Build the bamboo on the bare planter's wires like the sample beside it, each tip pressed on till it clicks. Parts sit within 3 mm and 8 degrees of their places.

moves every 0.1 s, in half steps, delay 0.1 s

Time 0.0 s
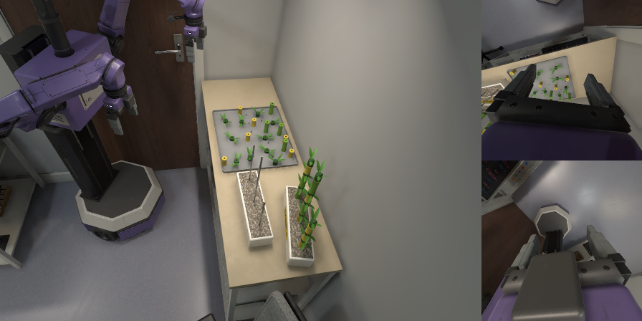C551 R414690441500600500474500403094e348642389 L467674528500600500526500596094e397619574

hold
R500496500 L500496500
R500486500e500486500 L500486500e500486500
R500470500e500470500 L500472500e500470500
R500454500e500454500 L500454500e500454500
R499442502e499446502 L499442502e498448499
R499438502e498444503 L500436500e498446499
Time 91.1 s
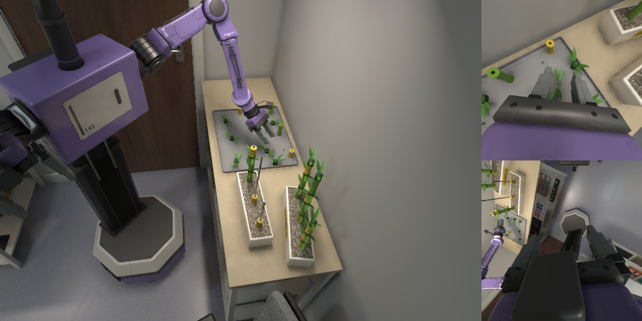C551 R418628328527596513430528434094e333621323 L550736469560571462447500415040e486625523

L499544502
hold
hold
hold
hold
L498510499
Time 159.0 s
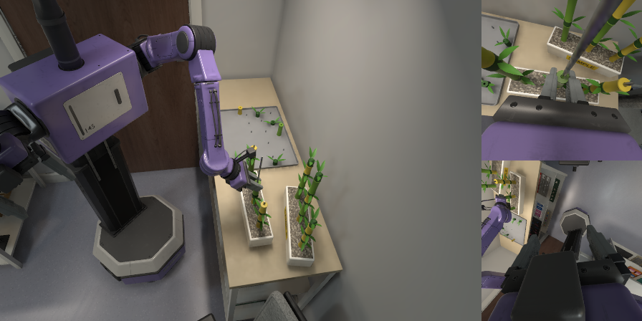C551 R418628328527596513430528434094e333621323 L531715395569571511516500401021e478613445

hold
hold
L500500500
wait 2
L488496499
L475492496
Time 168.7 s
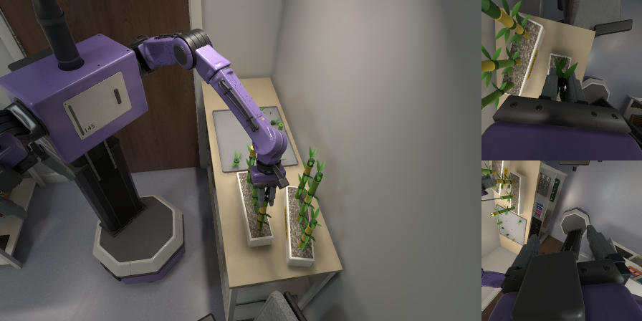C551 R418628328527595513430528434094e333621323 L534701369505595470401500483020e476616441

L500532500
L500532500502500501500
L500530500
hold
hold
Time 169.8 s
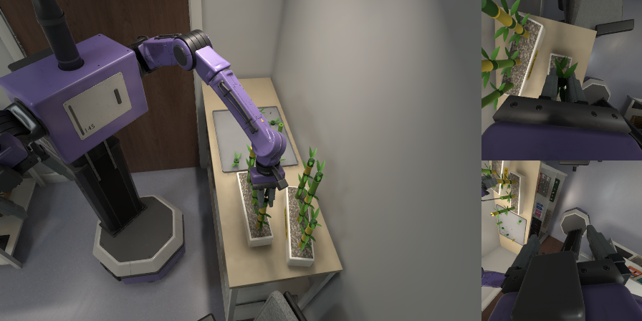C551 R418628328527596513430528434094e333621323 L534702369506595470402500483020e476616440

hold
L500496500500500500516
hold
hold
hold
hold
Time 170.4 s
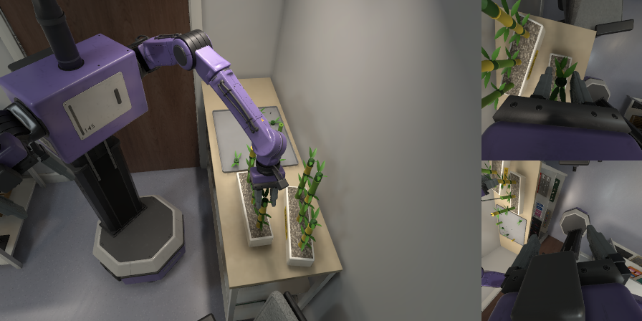C551 R418628328527595513430528434094e333621323 L534702369506595470402500483036e476616440

hold
L499486502
L499470502
L500442500
L500426500500500500495
L500424500
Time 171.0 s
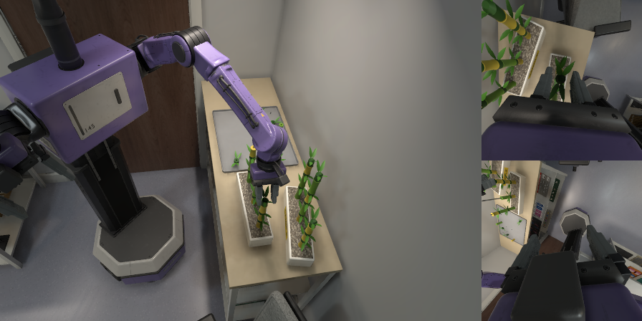C551 R418628328527596513430528434094e333621323 L534696369506595470402500483034e475614441

L500442503
L507464513502496501500
L518480529502492501500
L533492559502486501500
L545500586503482500500
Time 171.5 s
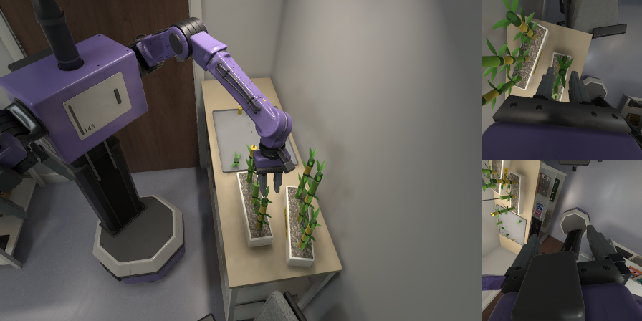C551 R418628327527595513430528434094e333621323 L535686372506595470402500480031e474609443

L555506609503482500500
L558512618504482501500
L558518624504482501500
L554524626504480501500e524486557
L549526626504480501500
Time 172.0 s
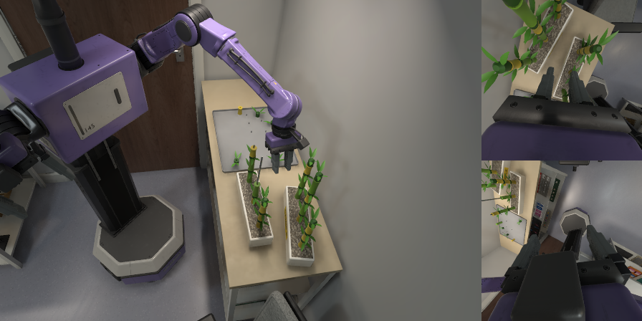C551 R418628328527595513430528434094e333621323 L547688395510596474406500467031e477605453

L543528627503478502500
L536530629503478502500
L531534630504478501500
L522538628504476501500
L512542628504474501500
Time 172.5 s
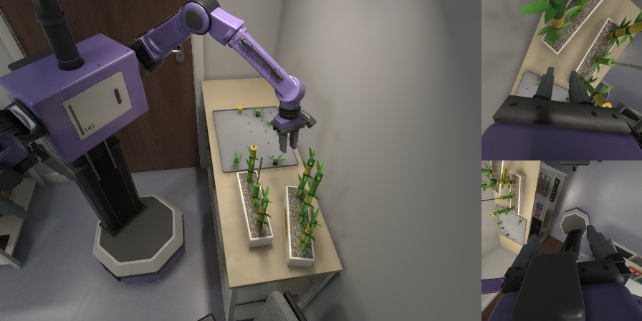C551 R418628328527595513430528434094e333621323 L556694423512597478412500452031e481602465

L502546628503472502500
L495550628503472502500
L488552627503472502500
L482552625503472502500
L473554623503470502500
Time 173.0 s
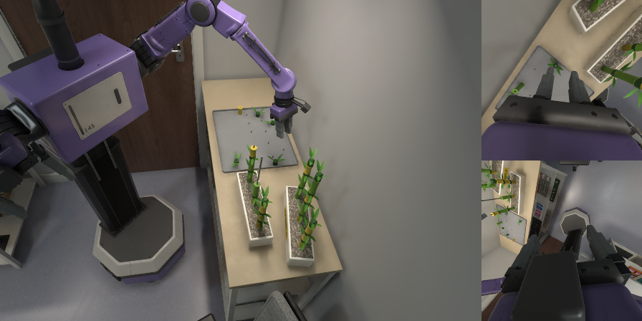C551 R418628328527595513430528434094e333621323 L556705451515597482424500435031e482601474

L470554621503470502500
L468556619505470504500
L468554619505470504500e508508549
L470554621503470502500e510512553
L468554622503472502500e511516557
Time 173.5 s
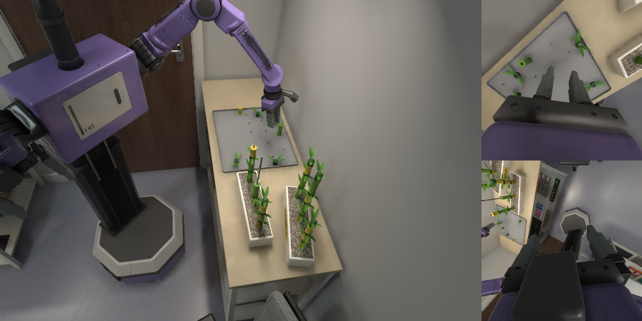C551 R418628328527595513430528434094e333621323 L550716477516598488441500420031e484601484

L472554625503472502500
L474552624502472504500
L477550624502472504500
L480550624502472504500
L482550625502472504500
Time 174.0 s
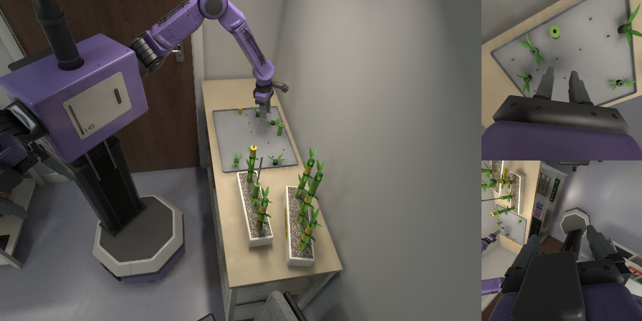C551 R418628328527595513430528434094e333621323 L544728504516598493459500409031e486606497

L484550622502470504500
L488548607503472502500
L491542589503476502500
L495532562503482502500
L497522540502486501500
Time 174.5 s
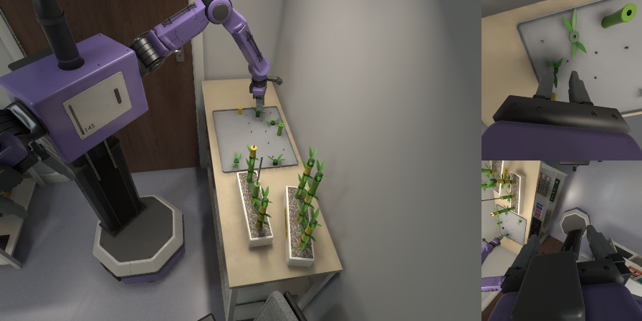C551 R418628328527595513430528434094e333621323 L542738527514599497478500402031e489615508

L498512519
L499506507
hold
hold
hold
L500508497
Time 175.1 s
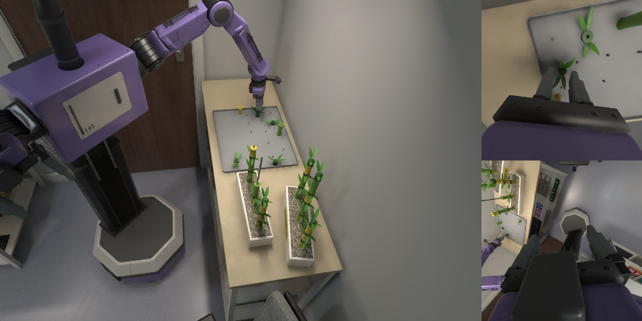C551 R418628328527596513430528434094e333621323 L541741531514599498483500402031e490618510

L500518497500502500500
L498536496
L498548496500504500500
L498552496
L498548499
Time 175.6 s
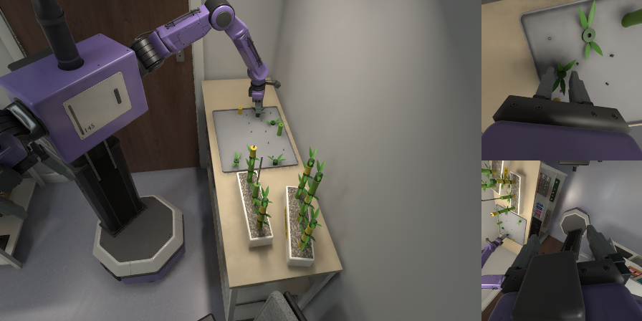C551 R418628328527595513430528434094e333621323 L541747530514599498481500402031e492622511

L500538500
L499530502500500500500
hold
L498508499
hold
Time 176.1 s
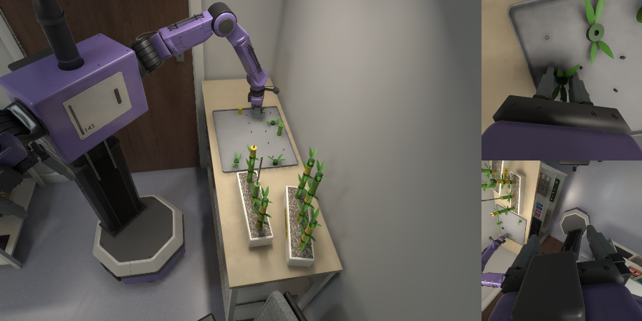C551 R418628328527596513430528434094e333621323 L541754530514599498481500402031e494628512

L500500500500500500469
hold
hold
hold
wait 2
L500488500
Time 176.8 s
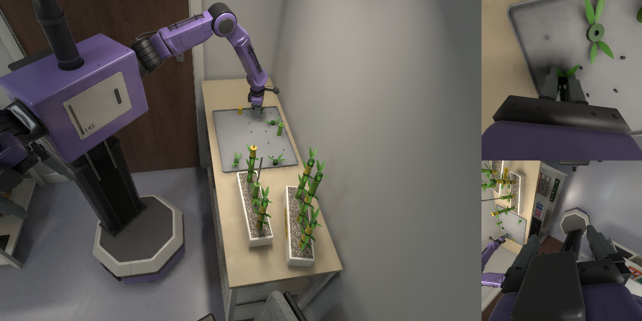C551 R418628328527596513430528434094e333621323 L541754530514599497480500402020e494628512

L498478499
L499470494500502500500
L499468489500506500500
L498460473500510500500e487462490
L496450454500516500500
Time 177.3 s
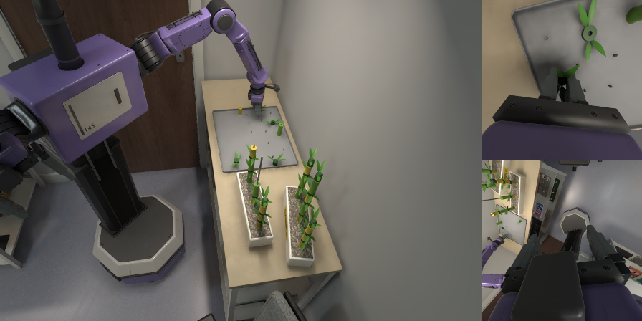C551 R418628328527596513430528434094e333621323 L541749529514599497479500402020e493625511

L494438429500520500500
L491428410500524500500
L490424399499526502500
L489422393499526502500
L488422392499528502500
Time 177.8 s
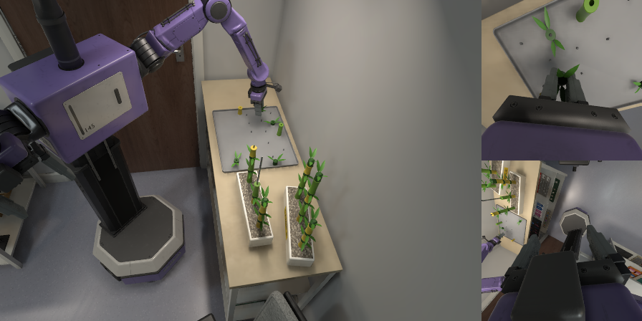C551 R418628328527596513430528434094e333621323 L539735512514599495463500407020e489612503

L488424392500528500500
L488424392500528500500
L488426392499530502500
L488424392499532502500e454452452
L485426392499534502500e453456459
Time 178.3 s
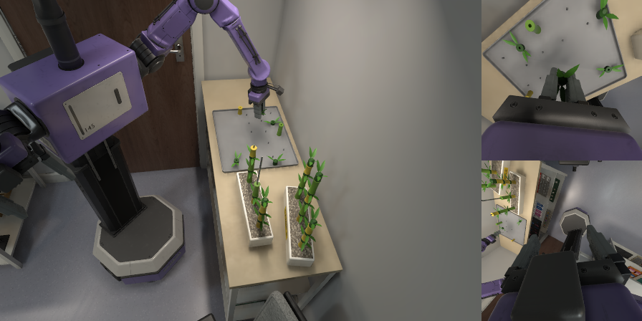C551 R418628328527596513430528434094e333621323 L537718489512599493444501417020e481598489

L484426394500538500500e453460463
L481428394500540500500e453466466
L481432391500542500500e455472470
L480434388499542502500
L480436386499540502500
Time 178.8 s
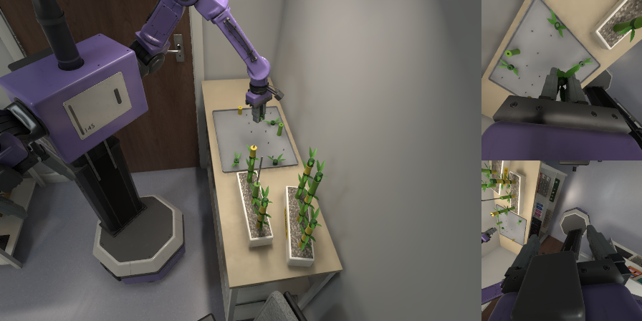C551 R418628328527596513430528434094e333621323 L533703465510599490423501436020e470589481

L483438385499538502500
L481442384499536502500
L482446382500534500500
L482450382500534500500
L482456382500532500500
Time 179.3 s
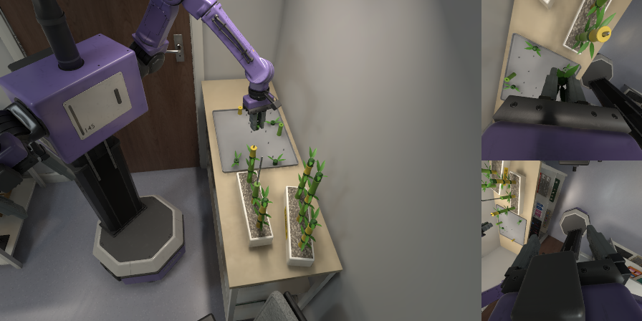C551 R418628328527596513430528434094e333621323 L529690440506599488408501460020e463586473

L485468392499530502500
L488482407497526500500e510510475
L493496434497518500500e513512483
L496502456497512500500e511510489
L497504478e508506493
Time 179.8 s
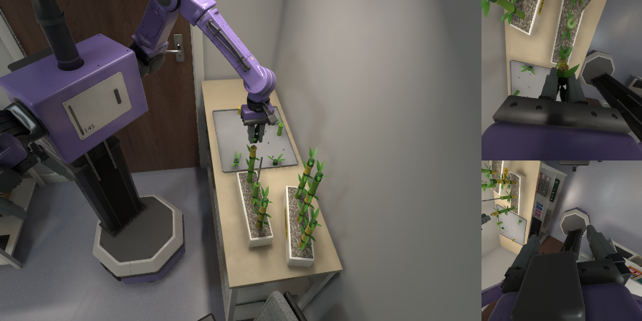C551 R418628327527596513430528434094e333621323 L526685420503599487402500479020e462588466

hold
hold
L500500500
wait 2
L502506501
L502514501
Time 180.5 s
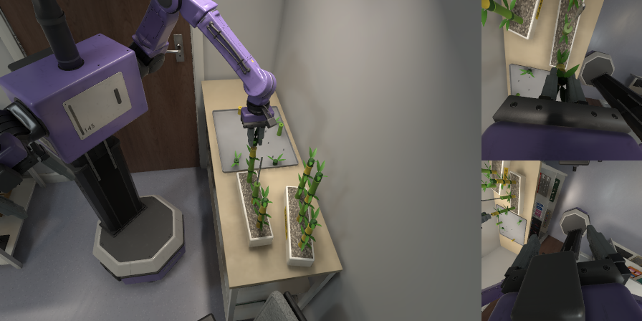C551 R418628328527596513430528434094e333621323 L526685418503599486402500480020e463588465

L500524500
L500532500
L500534500
L500534500
L501534498502500501500
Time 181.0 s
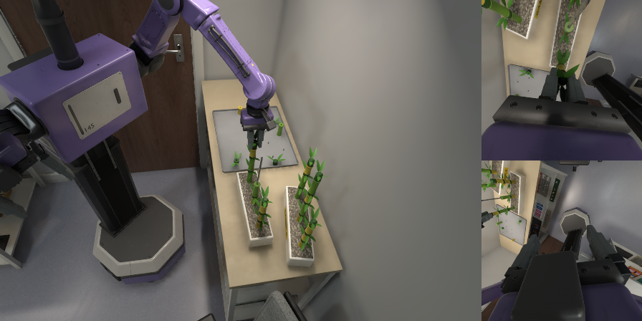C551 R417628328527595513430528434094e333621323 L526688418503599486402500480020e465589464

hold
hold
hold
hold
L501516498
L501510498
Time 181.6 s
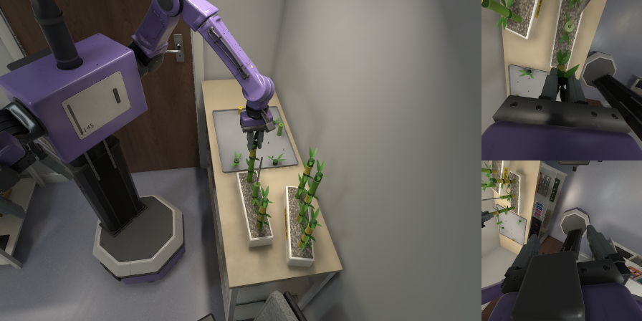C551 R417628328527595513431528434094e333621323 L526690418504599486402501480020e465590464

L501504498
L501498498
L501496498
hold
hold
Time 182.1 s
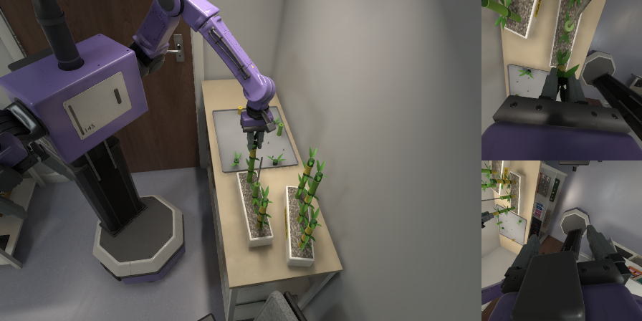C551 R418628328527596513430528434094e333621323 L526690418503599487402500480020e465590464

L501496498500500500516
hold
hold
hold
hold
hold
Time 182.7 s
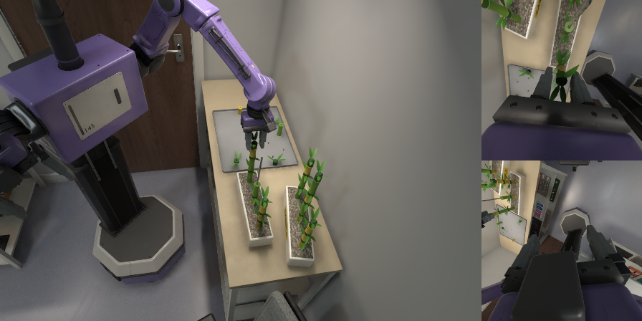C551 R418628328527596513430528434094e333621323 L526689418502599487402500480036e465590464

L499488502
L500472500
L500444500
L500424500
L500424500
L499440502498500499504
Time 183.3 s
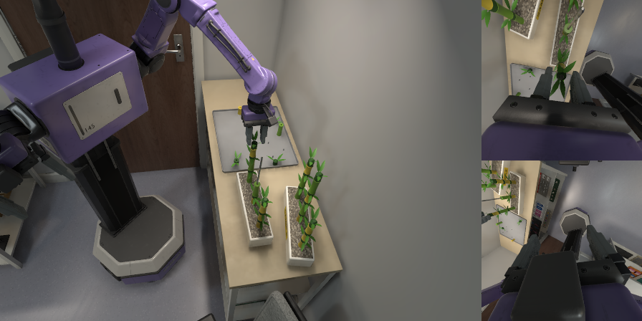C551 R418628328527596513430528434094e333621323 L526681418503599487402500480036e462587465

L502464507498496499500
L509482517496490499500
L520496536494480498500
L530504556491472498500e504494534
L540514582490466497500e508496542
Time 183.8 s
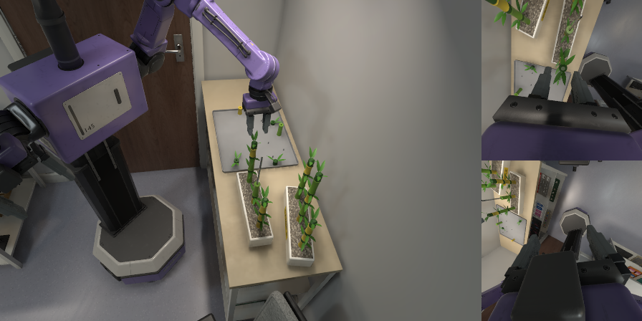C551 R418628327527595513430528434094e333621323 L527673420504599485403500475040e459585468

L550520599490460497500e512498547
L554526610489458494500e512500543
L557530613489456494500e512502527
L557534613489456491500e513504523
L557538613490456490500e520508526
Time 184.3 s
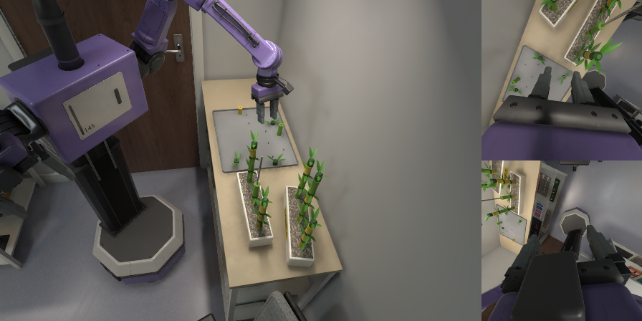C551 R418628328527596513430528434094e333621323 L537677441512597479414500449040e461585477

L555542611490456490500
L554544610491456488500
L552548606491456488500
L548552601493456487500
L543558592491456485500
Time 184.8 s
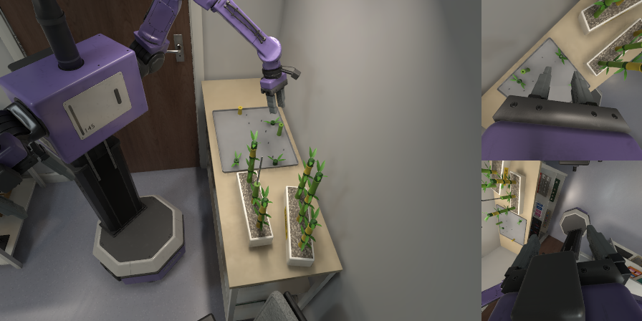C551 R418628328527595513430528434094e333621323 L550686464526594478436500423040e467587484

L536562584492456484500
L531570577493458482500
L524576574493458482500
L519584570495458481500
L513588571495456481500
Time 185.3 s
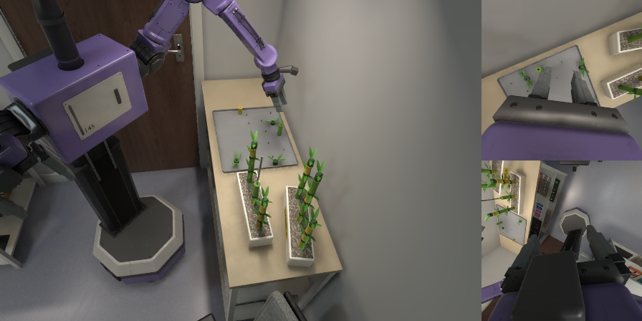C551 R418628328527595513430528434094e333621323 L558700483543589483463500407040e474593494

L508594572498456480500
L502598575498456480500e535572588
L501600577499458479500e534584587
L501602580500458480500e530594582
L503600578500458480500e528600572
